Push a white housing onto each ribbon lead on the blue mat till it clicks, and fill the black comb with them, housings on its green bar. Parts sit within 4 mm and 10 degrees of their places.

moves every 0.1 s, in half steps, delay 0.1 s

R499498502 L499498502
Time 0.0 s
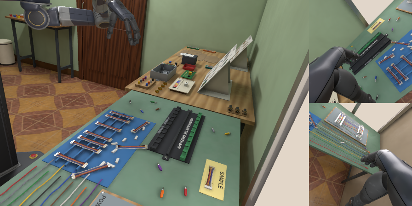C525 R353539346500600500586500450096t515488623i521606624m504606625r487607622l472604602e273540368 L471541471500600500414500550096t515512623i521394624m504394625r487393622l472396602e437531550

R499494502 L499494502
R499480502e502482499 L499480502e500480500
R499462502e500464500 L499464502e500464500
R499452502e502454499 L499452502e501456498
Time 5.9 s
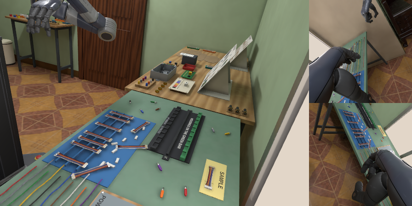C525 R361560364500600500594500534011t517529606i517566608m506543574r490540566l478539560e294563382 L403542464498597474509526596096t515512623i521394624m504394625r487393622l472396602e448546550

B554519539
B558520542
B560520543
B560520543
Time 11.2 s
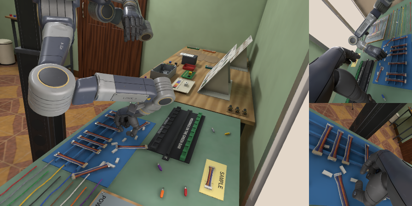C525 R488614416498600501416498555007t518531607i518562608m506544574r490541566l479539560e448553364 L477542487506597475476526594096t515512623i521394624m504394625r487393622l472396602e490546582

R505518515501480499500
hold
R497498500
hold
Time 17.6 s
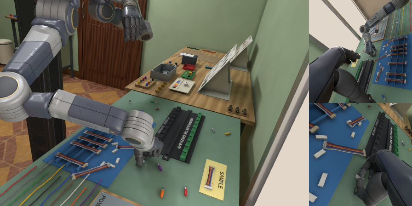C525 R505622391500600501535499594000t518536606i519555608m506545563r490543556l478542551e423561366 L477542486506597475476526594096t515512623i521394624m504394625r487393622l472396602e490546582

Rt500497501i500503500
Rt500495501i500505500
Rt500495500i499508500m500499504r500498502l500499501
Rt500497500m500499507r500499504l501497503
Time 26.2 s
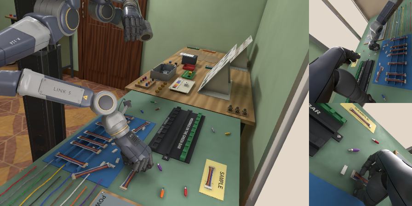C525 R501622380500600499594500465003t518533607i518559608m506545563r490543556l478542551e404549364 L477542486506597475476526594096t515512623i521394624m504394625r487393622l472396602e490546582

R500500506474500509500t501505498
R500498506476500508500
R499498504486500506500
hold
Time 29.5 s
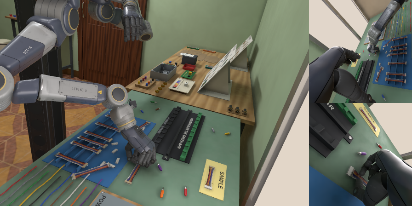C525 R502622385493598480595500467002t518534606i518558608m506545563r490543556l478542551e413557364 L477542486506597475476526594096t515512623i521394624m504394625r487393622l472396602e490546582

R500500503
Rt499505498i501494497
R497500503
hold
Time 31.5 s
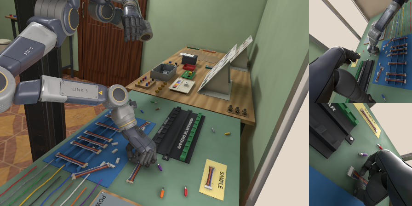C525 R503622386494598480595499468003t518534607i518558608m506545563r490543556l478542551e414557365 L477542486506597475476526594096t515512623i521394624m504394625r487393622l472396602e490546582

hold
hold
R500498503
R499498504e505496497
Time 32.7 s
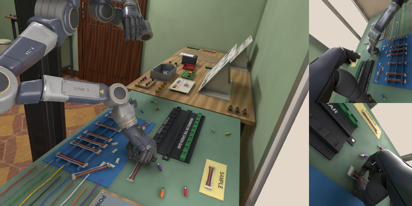C525 R503622387494598480595499468003t518534607i518558608m506545563r490543556l478542551e415557364 L477542486506597475476526594096t515512623i521394624m504394625r487393622l472396602e490546582

R499498501
R499500504
hold
hold
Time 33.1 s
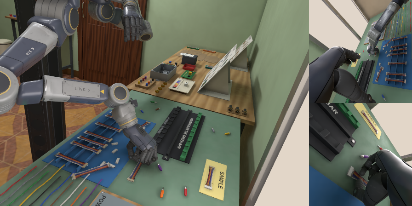C525 R504622388494598480595499468003t518534607i518558608m506545563r490543556l478542551e415558365 L477542486506597475476526594096t515512623i521394624m504394625r487393622l472396602e490546582

hold
R502500510501502499500
R504500520
R504500522503502500500
R505500521504502498500
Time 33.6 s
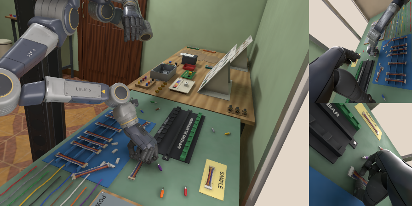C525 R504622389494598480595499467003t518534607i518558608m506545563r490543556l478542551e417559365 L477542486506597475476526594096t515512623i521394624m504394625r487393622l472396602e490546582

R505500521
R505498521
R507498522501502499500
R505500521503502497500
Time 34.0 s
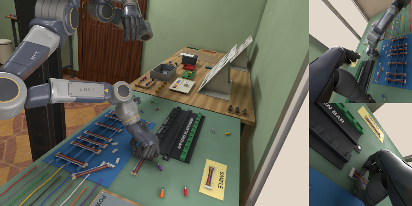C525 R506622394495598482594499466003t518534607i518558608m506545563r490543556l478542551e419562367 L477542486506597475476526594096t515512623i521394624m504394625r487393622l472396602e490546582

R504500517
R502500513
hold
R499498501
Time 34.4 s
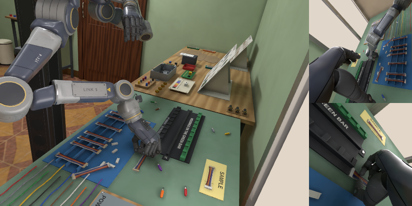C525 R507622398496599484594498466003t518534607i518558608m506545563r490543556l478542551e421565368 L477542487506597475476526594096t515512623i521394624m504394625r487393622l472396602e490546582

R499498501
hold
Rt499505497i501495497
Rt500502499i501498499
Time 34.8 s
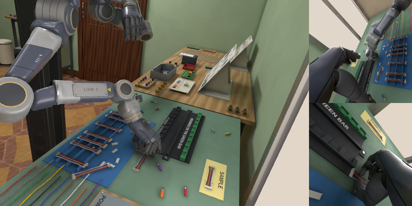C525 R507622398496599484594498466003t518534607i518558608m506545563r490543556l478542551e421565368 L477542487506597475476526594096t515512623i521394624m504394625r487393622l472396602e490546582

Rt500499500i500501500
Rt500497500i500502500
hold
Rt500499500i499503500m500499504r500499502l500499501
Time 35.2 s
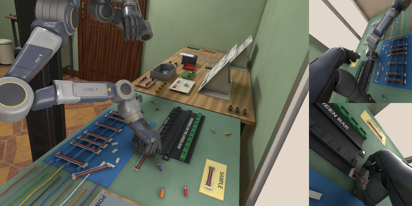C525 R507622398496599484594498466005t518532607i518559608m506545563r490543556l478542551e421565368 L477542487506597475476526594096t515512623i521394624m504394625r487393622l472396602e490546582

R499500501501502499500t500501500m500499506r500500504l501498505
R497500500510502495500m500500506r500499504l500499504
R497502497519500493500m500500506r500498506l500499503
R496502496521500492500m500500505l500500502
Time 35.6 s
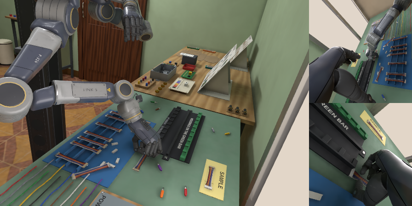C525 R507622398497599487594498465006t518532607i518562608m506544568r490542560l478540555e419565368 L477542487506597475476526594096t515512623i521394624m504394625r487393622l472396602e490546582

R496502496517500493500
R499502499511500497500t499500500r500500502l501500502
hold
Rl500500502
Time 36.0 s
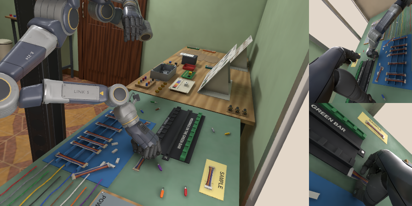C525 R507623398501600499594498465005t518533606i518562607m507544573r490540564l478540557e413563368 L477542487506597475476526594096t515512623i521394624m504394625r487393622l472396602e490546582

R499500499l500500501
Rt500503500i501496500m500500501r500500501l500499502
R497502500t500504500
R497504500t500504500i500495500
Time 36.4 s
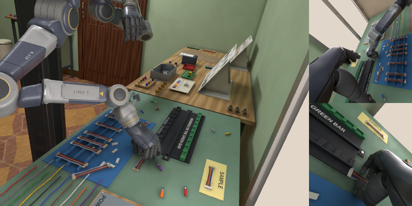C525 R507623398502600500593498465003t517534606i518560607m507543573r490540566l478539559e413563368 L477542487506597475476526594096t515512623i521394624m504394625r487393622l472396602e490546582

Rt500499500i499500500
Rt501506496i501493496m500500499r500500499l501501499
R497506500t502514492i503486492m500500497r500500497l501500497
Rt503519488i504482488l501500497
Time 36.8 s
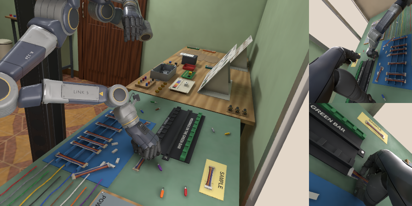C525 R507623398502600500594498465002t517534606i518559607m507544573r490540565l479539559e413563368 L477542487506597475476526594096t515512623i521394624m504394625r487393622l472396602e490546582

Ri504482489m500500497r500500497l501500497
Rt503520488m500500497r500500497l501501497
R499506501m500500497
Rm500500497r500500497l500500498
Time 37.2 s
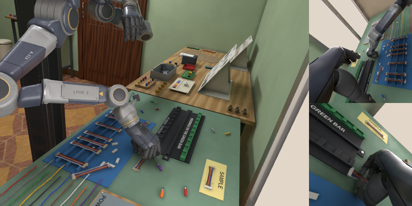C525 R507623398502600500594498465002t518535606i518559607m507544569r490540561l479540555e413563368 L477542487506597475476526594096t515512623i521394624m504394625r487393622l472396602e490546582

Rm500500497l500500498
Rm500500497r500501497l500500498
hold
Rm500501498r500501498l500501499
hold
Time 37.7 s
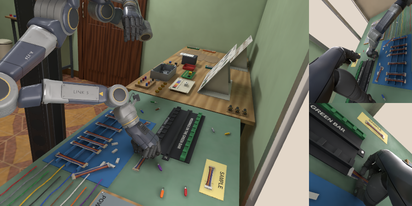C525 R507623398502600500593498465002t517534606i518559607m507544565r490541558l479540552e413563368 L477542487506597475476526594096t515512623i521394624m504394625r487393622l472396602e490546582

R499506504
R499506507m500501499r499501499l500501499
R500506508
R501506511
R502506513
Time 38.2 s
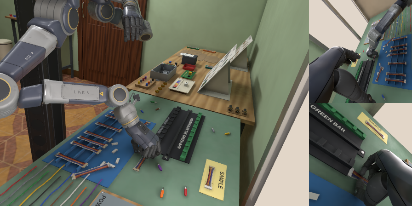C525 R507623398502600499593498464003t517534606i518559607m507545563r490542557l478541551e413563368 L477542486506597475476526594096t515512623i521394624m504394625r487393622l472396602e490546582

R504506517
R504506520
R505506521
R504506520
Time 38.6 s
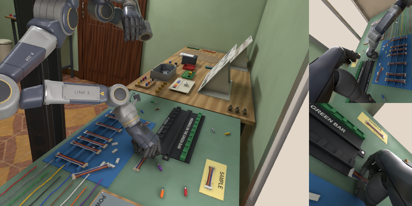C525 R508623398502600499593498464003t516535606i518559607m507545563r490542556l478541551e414564369 L477542486506597475476526594096t515512623i521394624m504394625r487393622l472396602e490546582

R504504522
R506504527
R507504528
hold
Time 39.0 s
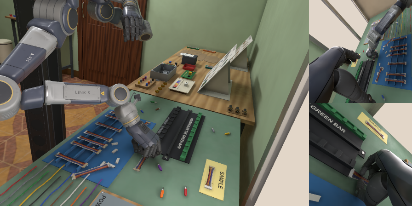C525 R508623399502600499593498464003t515535606i518559607m507545563r490542556l478541551e415565369 L477542486506597475476526594096t515512623i521394624m504394625r487393622l472396602e490546582

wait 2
R504506525
R506506527
R506504529
R507504531
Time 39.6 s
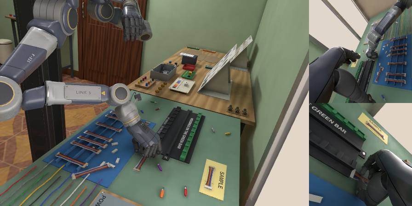C525 R508623399502600498593498463003t514535606i518559607m507545563r490542556l478541551e415565369 L477542486506597475476526594096t515512623i521394624m504394625r487393622l472396602e490546582

R507504531503496500500
hold
hold
hold
R506506527
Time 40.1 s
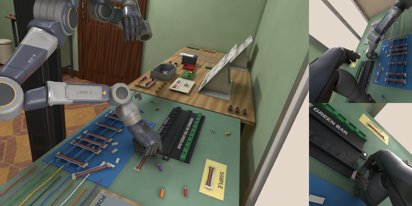C525 R508623400502600498593498464003t514534606i518559608m507545563r490542556l478541551e416565369 L477542486506597475476526594096t515512623i521394624m504394625r487393622l472396602e490546583

R506506529
R506504529
R507504531
R506504529
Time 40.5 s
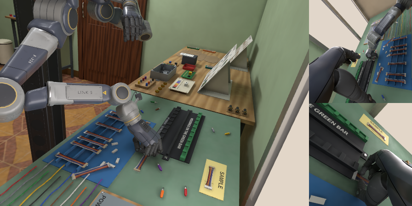C525 R509623401502600498593498464004t513534606i518559608m507545563r490542556l478541551e416566370 L477542486506597475476526594096t515512623i521394624m504394625r487393622l472396602e490546583

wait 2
R504504528
R506504529
R506504532
R506504532
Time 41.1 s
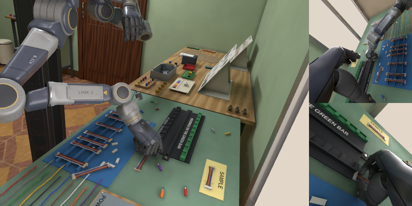C525 R509623401502600498593498464004t512534607i518560608m507545563r490542556l478541551e417566370 L477542486506597475476526594096t515512623i521394624m504394625r487393622l472396602e490546583

R506502532
hold
hold
hold
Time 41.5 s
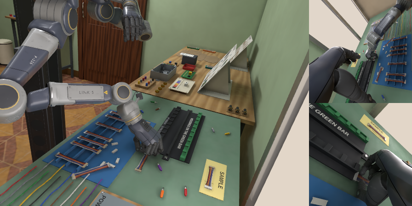C525 R509623401501600498593498463004t512534607i518560608m507545563r490542556l478541551e417567370 L477542486506597475476526594096t515512623i521394624m504394625r487393622l472396602e490546583

R505504534
R506502535
R508502536
R506504538
hold
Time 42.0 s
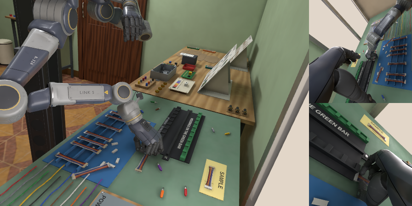C525 R509622402501600498593498463004t510534607i518560608m507545563r490542556l478541551e418567370 L477542486506597475476526594096t515512623i521394624m504394625r487393622l472396602e490546583

hold
R505502531
R501500525
R501500520
R499500513t509521487i504480487r500501499
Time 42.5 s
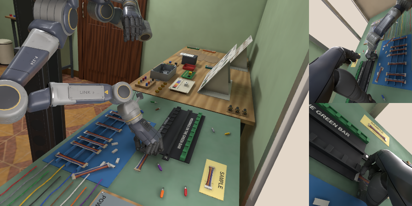C525 R509622402501600498593498463004t511534607i518560608m507545563r490542556l478541551e417567370 L477542486506597475476526594096t515512623i521394624m504394625r487393622l472396602e490546583

R496500507
R495500503
R496500502
R496500502
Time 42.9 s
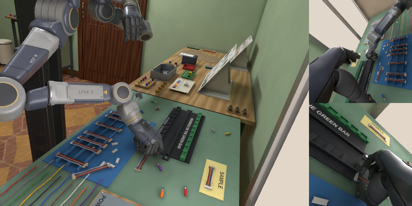C525 R509622402502600499593498464004t511534607i519560608m507545563r490543556l478542551e416566370 L477542487506597475476526594096t515512623i521394624m504394625r487393622l472396602e490546583

hold
hold
hold
Rt504511494i501489494
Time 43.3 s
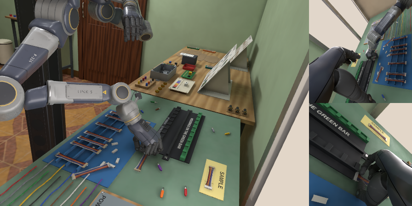C525 R509622402502600500594498465004t512533607i519559608m507545563r490543556l478542551e416565369 L477542487506597475476526594096t515512623i521394624m504394625r487393622l472396602e490546583

R497500500t499500500i500499500
R497500497t500498500i500501500
R497500495t500497500i501503500
R495500490
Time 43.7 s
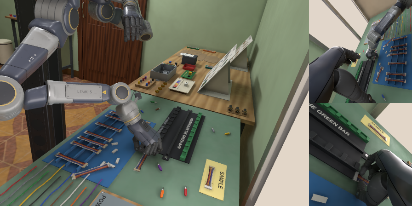C525 R508622401501600500594499465006t512532607i519560608m507545563r490543556l478542551e415565369 L477542487506597475476526594096t515512623i521394624m504394625r487393622l472396602e490546582

R494500486t501500500m500499502r500499502l500499501
hold
Rt501501500l500500501
Rt501500500i499501500
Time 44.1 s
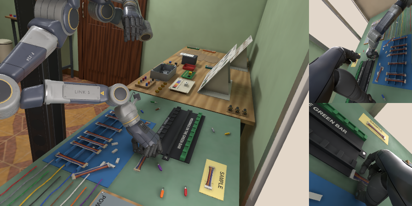C525 R508623399501600500594498465007t514532607i518563608m507544565r490542558l478541552e414564369 L477542487506597475476526594096t515512623i521394624m504394625r487393622l472396602e490546582

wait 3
Rt504501499i500499499m500499509r500498508l501498508
Rt504509496i501492496m500499508r500499507l501498506
Rt504516492i502485492m500500503r500500503l501499502
Rt503519489i503483490m500500497r500500497
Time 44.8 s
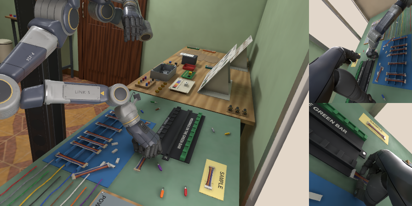C525 R508623399501600500594498465002t517534605i518560606m507543572r490540564l479539558e414564369 L477542486506597475476526594096t515512623i521394624m504394625r487393622l472396602e490546582

Rr500500497
R497498500t503519489i504483490m500500497r500500497l501501498
Ri503482489m500500497r500500497l501501498
Rm500500497l500501498
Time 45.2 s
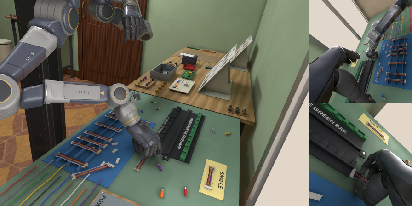C525 R508622399502600500594498465002t517535606i518560607m507544568r490540561l479540555e414564369 L477542487506597475476526594096t515512623i521394624m504394625r487393622l472396602e490546582

Rt503517489i504483489m500500497r500501497l500500498
R499496499t503516490i504484490m500500497l500500498
R499488499i503485490m500501498r500501498l500501498
R499480501t502515490i503485491m500501498r500501498
